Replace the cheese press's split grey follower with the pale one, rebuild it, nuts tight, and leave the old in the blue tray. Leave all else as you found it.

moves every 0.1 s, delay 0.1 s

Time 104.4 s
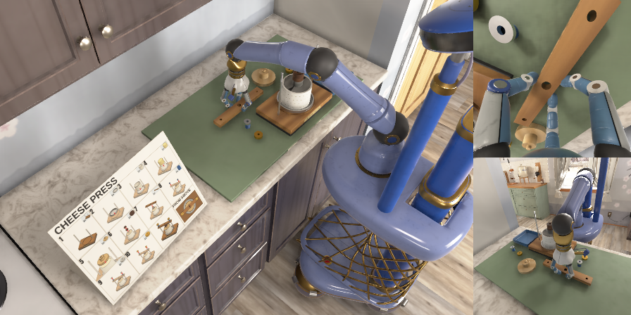C551 R498796550501600500426501568036t500467647i519512644m481512644e560708502

R501508500t500504499i500498500m500498500
R500503500t500499500i501500500m499500500
Rt500499500i502500500m499501500
Rt500498500i503500500m498501500
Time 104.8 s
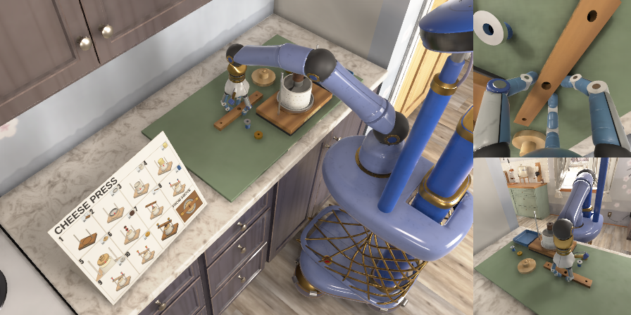C551 R498799550500600500426500568038t500466647i519513644m481513645e559709502

Rt500498500i503501500m497501500
Rt500494500i508504501m492503501
Rt500490500i514507501m488505501
Rt500490500i512506502m489505502
Rt500492500m492504501
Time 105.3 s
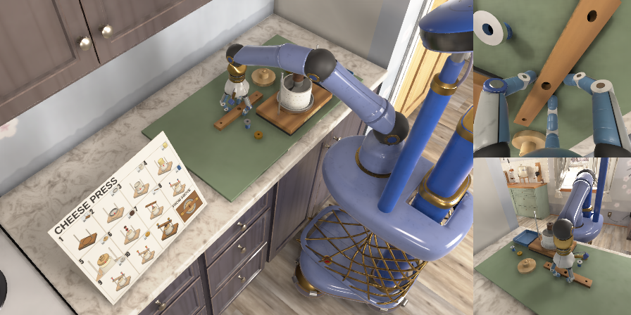C551 R498799550500600500426500568051t500461646i526517645m474516645e559709502

R500497500i503501501m495503501
R500492501t500502500m495503501
R501483501t500505500i496497500m503498500
R501471500t500511500
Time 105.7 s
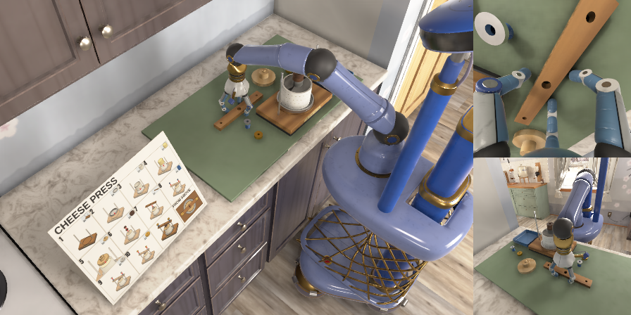C551 R498798550500600500426500568067t500454646i534520646m466520646e559708502

R503461501500499500500t500510500m504497500
R507454503500495500500t500505500
R513452506500489499500i498499500m502499500
R519454509500484499500t500504499i493496498m507496498
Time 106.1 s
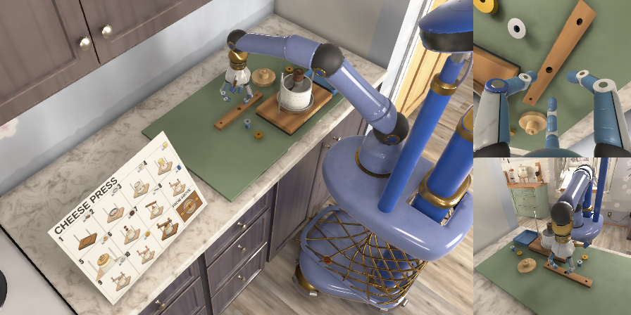C551 R499782550499600500424500565054t500465646i530517646m470517646e564703502

R525458511500481500500t500502500i498499500m502499500
R531462512500480500500t500501500i501501500m499501500
R537466511500480499500m497502501
R541470509500480499500
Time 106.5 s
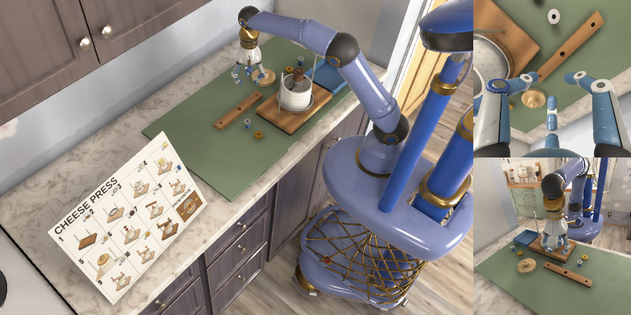C551 R510764555499600500410499544048t500467646i527516646m473516646e574695504

R544474506500480499500
R547478502500480499500
R548481498500480499500
R549484495500479499500
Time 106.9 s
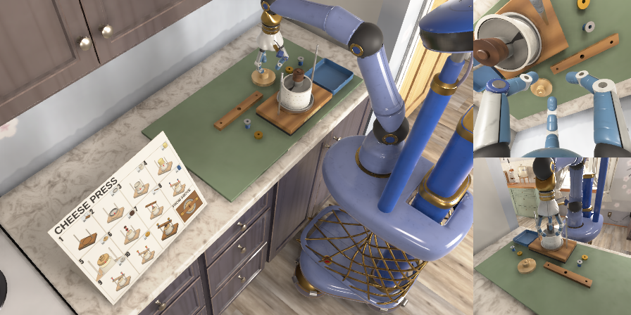C551 R528752557499600501401499515051t500466646i529517646m471517646e590686502

R547488493499480499500
R542492493499480499500
R532497494500482499500
R519502496500486499500
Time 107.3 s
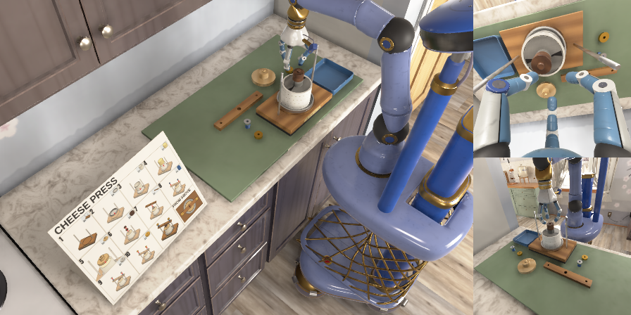C551 R548747555499600500401499485051t500466646i529517646m471517646e608680498

R508504498500491499500
R503503499500496499500
hold
hold
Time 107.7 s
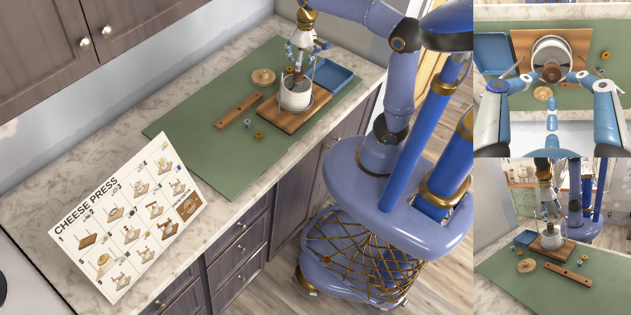C551 R553748553500600501404500471051t500466646i529517646m471517646e613679497

hold
R501507500
R501514500
R501522500
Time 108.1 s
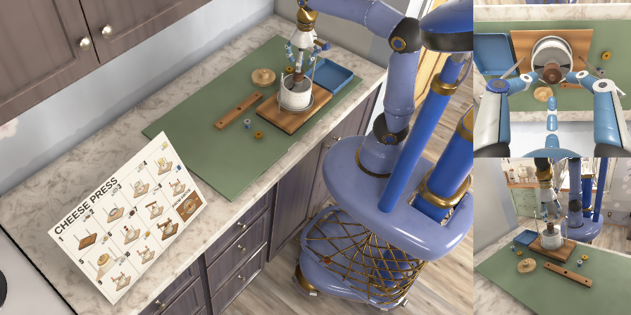C551 R553749553500600500404500471051t500466646i529517646m471517646e612679497

R500528500500499500500t500502500i499499500m502499500
R500525500i498498500m503498499
R500518500t500506499i493495499m508495498
R501509500t500501500i500499500m501499500
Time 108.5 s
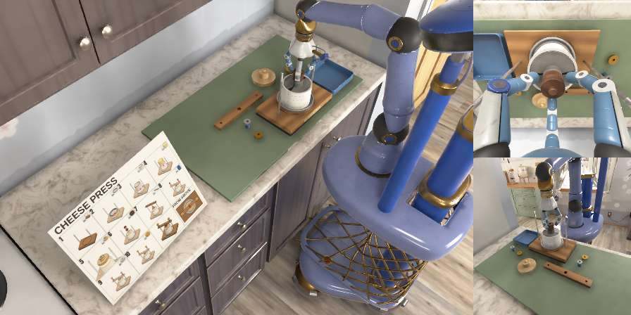C551 R553759553500600500405500470049t500468646i528516646m472516646e611680497

Rt500504499i495497499m505497499
Rt500498501i502502501m497502501
Rt500501501i499500501m500500501
Rt500503501i501501501m498501501
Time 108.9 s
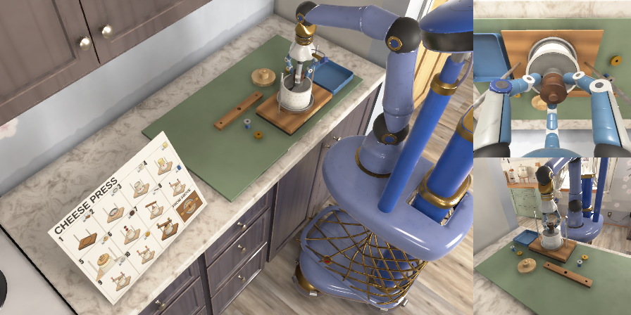C551 R554762553500600500405500470042t500470646i525514646m475514646e611680497

Rt500505500
Rt500505500
Rt500505500
Rt500505500
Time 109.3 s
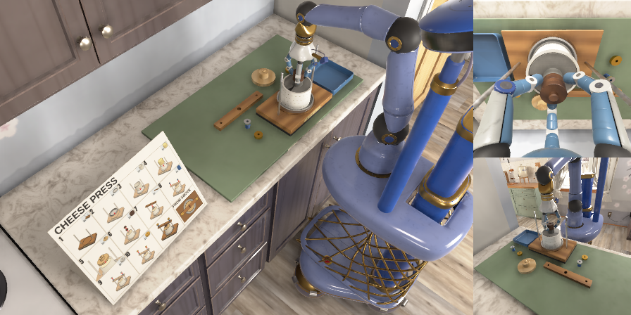C551 R554762553500600500405500470040t500475647i525515647m474515646e611680497

Rt500503500
Rt500503499i495497499m505497499
Rt500507496i489494496m510494496
Rt500510495i485491494m515492494
Ri487492494
Rm513493495
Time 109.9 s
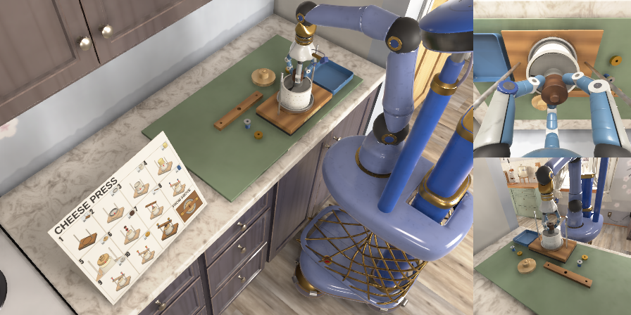C551 R554762553500600500405500470034t500479646i524513646m476513646e611680497

Ri487493495
Rm512493495
hold
R500499500
R500494500
R500488499
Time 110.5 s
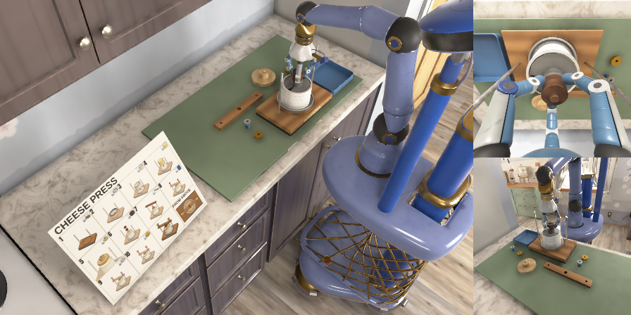C551 R554761553500600500405500470034t500479646i524513646m476513646e611680497

R502484493
R504483485
R507491472
R509500460
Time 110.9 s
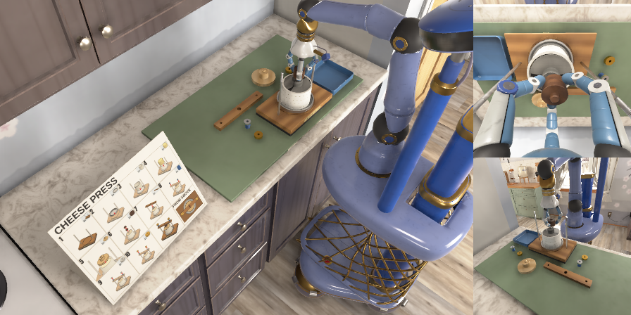C551 R554755550500600501405500470034t500479646i524513646m476513646e615679496

R507509453
R503516452
R495522453
R487525457
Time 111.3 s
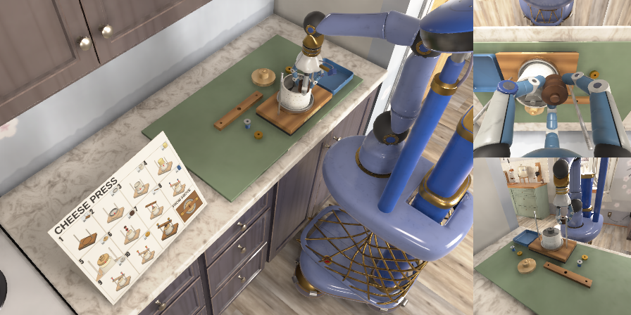C551 R557759531500600501404500470034t500479646i524513646m476513646e627679491

R478526462
R471527467
R465527472
R461527477
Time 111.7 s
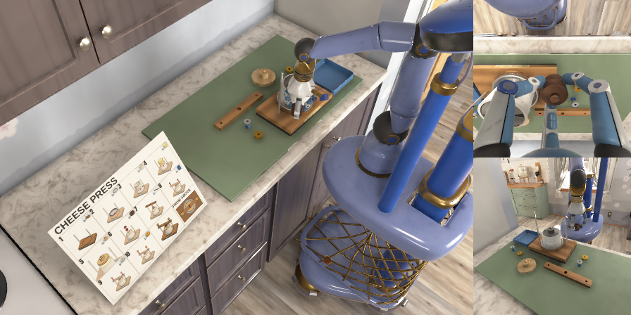C551 R548770515500600501405501470034t500479646i524513646m476513646e621679491

R459527481
R458527484e453509497
R457529486
R458530487500500501500
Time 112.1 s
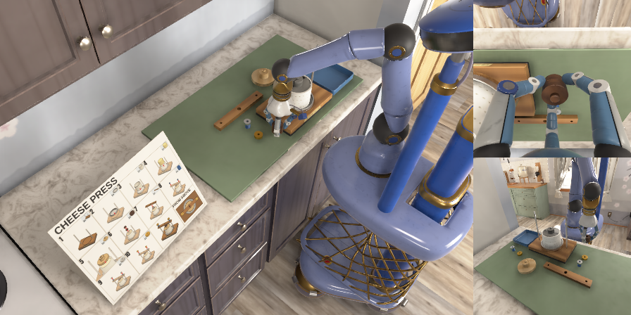C551 R531781506501600500405501470034t500479646i524513646m476513646e602681491

R464531490
R471529492
R483523496
R493516499t500506497i490495496m509494496
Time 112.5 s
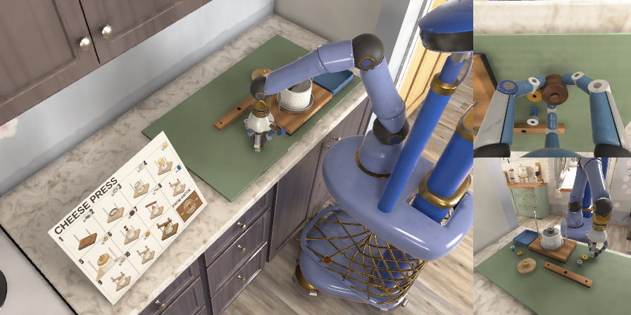C551 R516794501501600500405501470034t500479646i524513646m476513646e584688490

R498508501t500502499i497498499m503498499
R499503500t500499500i501500500m500501500
R500501500t500499500i501501500m499501500
Rt500499500i502501500m499501500
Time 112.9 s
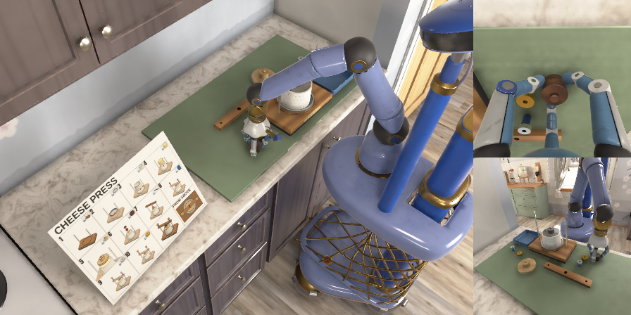C551 R514799501500600500404500470036t500478646i524513646m476513646e581690490

Rt500498500i502502500m498501500
Rt500493500i505503500m495503500
Rt500490500m494504500
Ri502502500m497503500
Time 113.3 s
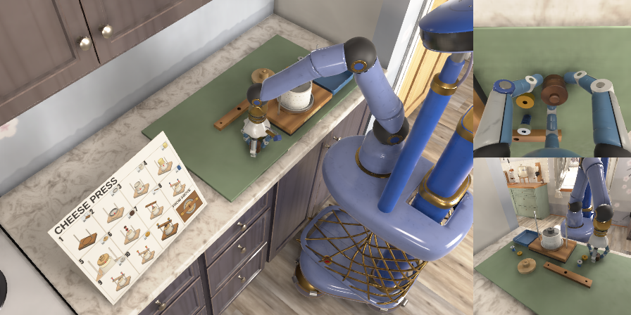C551 R514799501500600500405500470045t500473646i528516646m472515646e581690490

Rm500501500
R500497500
R500491500
R500480500
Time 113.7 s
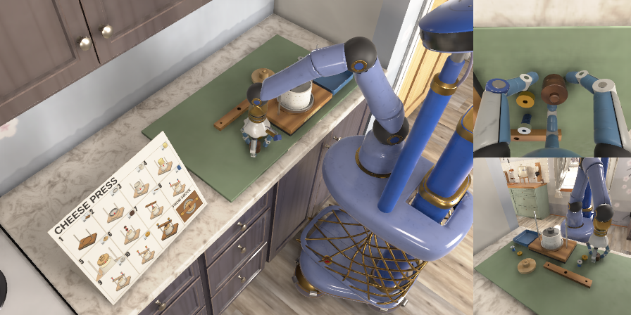C551 R514798501500600500405500470052t500466646i529517646m470517646e581689490

R500467500
R505458501
R516454502
R527456504
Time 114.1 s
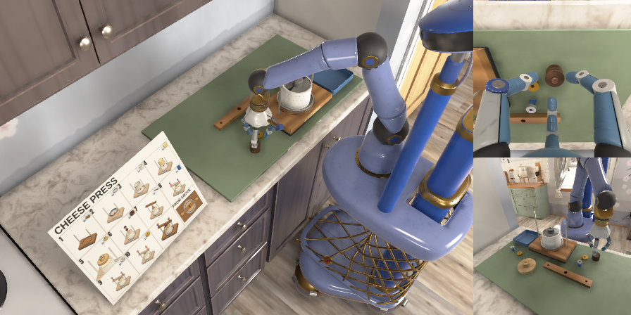C551 R516783501499600500405500470052t500466646i529517646m471517646e588686490

R537462506
R543469507
R547474509
R549478513
